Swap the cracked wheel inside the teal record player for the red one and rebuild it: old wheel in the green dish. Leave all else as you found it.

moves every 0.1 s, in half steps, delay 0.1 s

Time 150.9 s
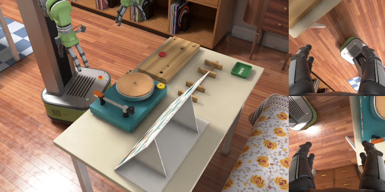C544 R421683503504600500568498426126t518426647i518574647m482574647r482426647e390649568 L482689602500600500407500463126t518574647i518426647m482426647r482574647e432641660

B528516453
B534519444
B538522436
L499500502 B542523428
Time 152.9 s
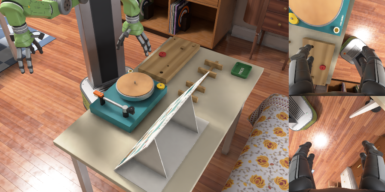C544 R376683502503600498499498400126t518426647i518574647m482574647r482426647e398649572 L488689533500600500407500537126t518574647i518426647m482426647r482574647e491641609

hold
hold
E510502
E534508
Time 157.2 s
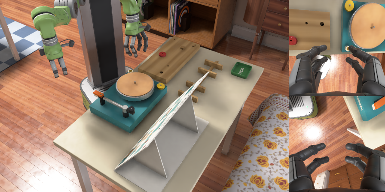C544 R410689488502600499544498410044t518468634i518528631m482528631r482472631e409651562 L492692532511597477449486415054t518537646i518467646m482467646r482533646e491658618

R557506489497480500500t500503501i500497499m500497499r500503499 L506506502481438511500t500490499i500509498m500509498r500491498
R557504489498480499500i500489496m500489496r500511496 L508504503480438512500t500501501i500491502m500491502r500509502
R557504492500480500500t500498499i500499500m500499500r500501500 L507504501479438514500
R557506492500482500500t500503498 L507506501479440517500
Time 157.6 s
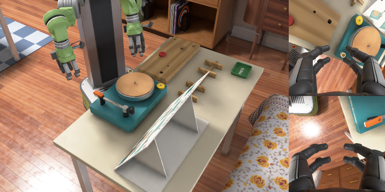C544 R422690485502600499557498418033t518472633i518521629m482521629r482479629e413650560 L494694531516594470491471405042t518530646i518472646m482472646r482528646e490664621

R559506493497482500500t500503498i500505502m500505502r500495502 L507506501479440517500i500497500m500497500r500503500
R559506493497480500500 L508504503478440515500t500501500
R559504496500480500500 L506504502476440517500
R560506499500480500500 L506504502477442520500
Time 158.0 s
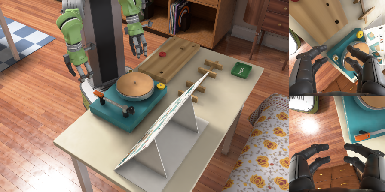C544 R434692483501600499567499426034t518475631i518525631m482525631r482475631e418650557 L495695531519591463535458416049t518533647i518467647m482467647r482533647e490670623

R560506499498480499500 L506504502475442521500
R560506499498480499500 L506506502475442521500
R561504500500480500500 L507506501475444521500
R560504502500480500500 L509504502474444523500
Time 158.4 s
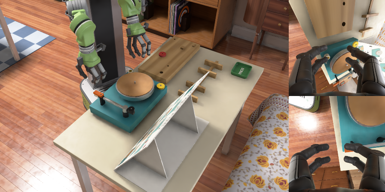C544 R446694482501600499577499437034t518475631i518525631m482525631r482475631e424650554 L496696530523587456572455447050t518533647i518467647m482467647r482533647e490675626

R559506503500482500500 L509504502473444525500
R557506505498482499500 L506506502472446526500
R557504505498482499500e528490494 L506506502472446526500
R557504505498482499500 L506504502472446529500
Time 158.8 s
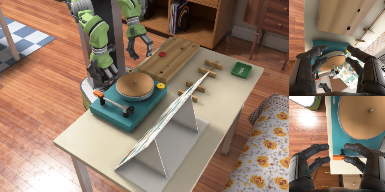C544 R459695482501600500585499448034t518475631i518525631m482525631r482475631e430650552 L498697530526582450592463488050t518533647i518467647m482467647r482533647e490680630

R558504507500482500500 L506504502472448529500
R557504509500482500500 L507504501473454527500
R557504509498482499500 L506504502475458526500
R557506509498482499500 L504502501478466521500
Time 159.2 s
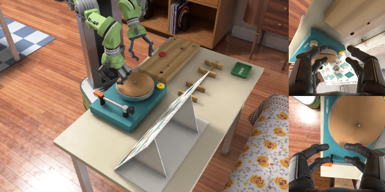C544 R471697483500600500591500459034t518475631i518525631m482525631r482475631e436647551 L500698530529578444595484527050t518533647i518467647m482467647r482533647e491684633

R555506511500482500500 L503502502484472518500
R553504511500482500500 L502502501489482511500
R550504511498484499500 L502500501492488507500
R541502509498488499500
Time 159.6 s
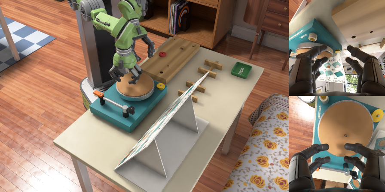C544 R482698484500600500596500472034t518475631i518525631m482525631r482475631e442646550 L500699530531575441589499545050t518533647i518467647m482467647r482533647e491686635

R531502509500490500500 L500498503499498502500
R521500506500492500500
R513500506
R505498504498498499500
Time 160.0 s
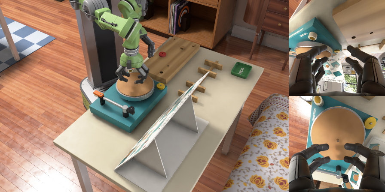C544 R488699485500600500598500478034t518475631i518525631m482525631r482475631e446645549 L500699530531574441589500547050t518533647i518467647m482467647r482533647e491687635

hold
hold
hold
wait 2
R500498503
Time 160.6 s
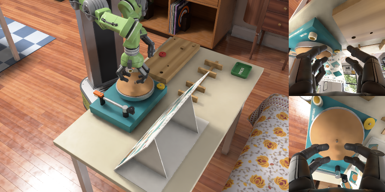C544 R489699485500600500598500479034t518475631i518525631m482525631r482475631e446646550 L500699530531575441589500546050t518533647i518467647m482467647r482533647e491687635

R499496504 L499498504
hold
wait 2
R500504503t500505500i500497500m500497500r500503500
R500512503t500507500i500495500m500495500r500505500
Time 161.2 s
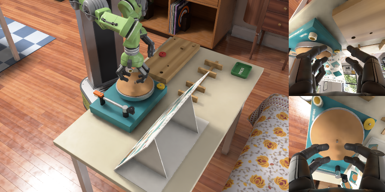C544 R489698486500600500598500479034t518475631i518525631m482525631r482475631e446646550 L500699530531575441589500546050t518533647i518467647m482467647r482533647e491687635

R500520503i500495500m500495500r500505500
R499524502i500495500m500495500r500505500
R499524502i500496500m500496500r500504500
R499522502t500501500i500497500m500497500r500503500
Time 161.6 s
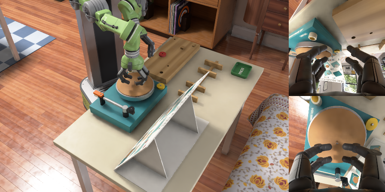C544 R489702486500600500598500479022t518482631i518520631m482520631r482480631e446648550 L500699530531575441589500546050t518533647i518467647m482467647r482533647e491687635

R499518502t500499499i500497499m500497499r500503499
R500514503t500505497i500490495m500490495r500510495
R500510503t500500499i500498499m500498499r500502499
R500506503t500504498i500494497m500494497r500506497
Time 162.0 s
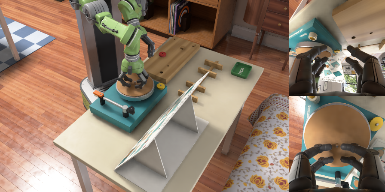C544 R489707486500600500598500479016t518483630i518515629m482515629r482485629e446650550 L500699530531575441589500546050t518533647i518467647m482467647r482533647e491687635

Rt500499502i500505503m500505503r500495503
hold
hold
R499500502t500503501i500498501m500498501r500502501
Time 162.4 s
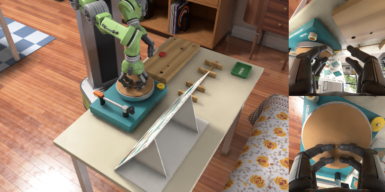C544 R489708486500600500598500479014t518484630i518514630m482514630r482486630e446651550 L500699530531575441589500546050t518533647i518467647m482467647r482533647e491687635

R500502500500500503500t500506500i500495500m500495500r500505500
hold
R500498500500500500500t500504500i500495500m500495500r500505500
Rt500503500i500495500m500495500r500505500
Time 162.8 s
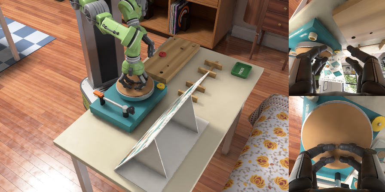C544 R489708485499600500598501479007t518489631i518512631m482512631r482488631e446650550 L500699530531575441589500546050t518533647i518467647m482467647r482533647e491687635

Rt500498500i500495500m500495500r500505500
Ri500500499m500495500r500505500
Rt500502498i500496497m500498498r500502498
Rt500507496i500491494m500493495r500507495
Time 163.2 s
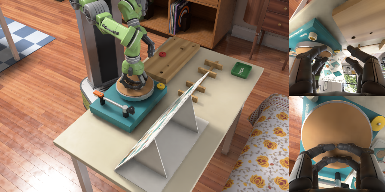C544 R489708485500600500598500479005t518488631i518509631m482507631r482493631e446650550 L500699530531575441589500546050t518533647i518467647m482467647r482533647e491687635

Rt500511494i500485491m500488491r500512491
Ri500485491m500487491r500513491
R499494504t500510495i500485491
R499490504
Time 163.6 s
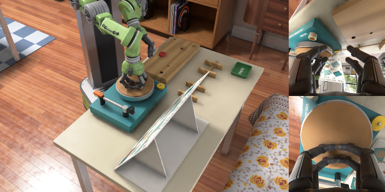C544 R489708485500600500598500479002t518491630i518509630m482506629r482494629e446650550 L500699530531575441589500546050t518533647i518467647m482467647r482533647e491687635

R500486503i500484490
R500480503t500509494
R500472503
R499468502
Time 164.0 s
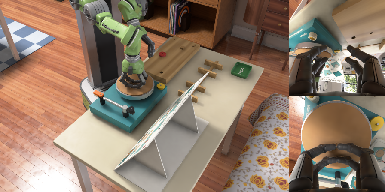C544 R489706485500600500598500479002t518491631i518509631m482506629r482494629e446650550 L500699530531575441589500546050t518533647i518467647m482467647r482533647e491687635

R499460502
R499456502
R500452503
R500452503
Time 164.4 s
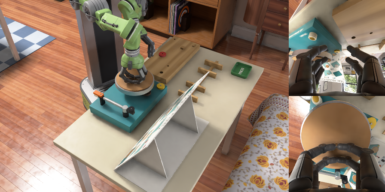C544 R489699485500600500598500479002t518491631i518509631m482506629r482494629e446647550 L500699530531575441589500546050t518533647i518467647m482467647r482533647e491687635

R499450502
R496450499
R491450495
R484456488
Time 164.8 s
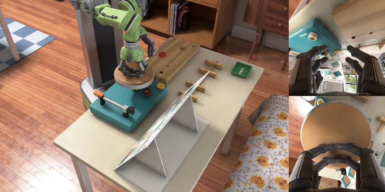C544 R488690485500600500598500479002t518491631i518509631m482506629r482494629e447641549 L500699530531575441589500546050t518533647i518467647m482467647r482533647e491687635

R476462479
R468470470
R460478463
R452486454
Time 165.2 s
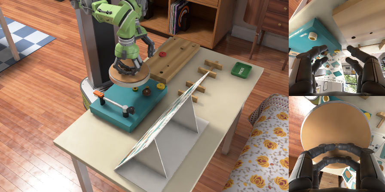C544 R483683479500600500598500479002t518491631i518509631m482506629r482494629e445636546 L500699530531575441589500546050t518533647i518467647m482467647r482533647e491687635

R444492448
R442494444
R444494445
R449496452
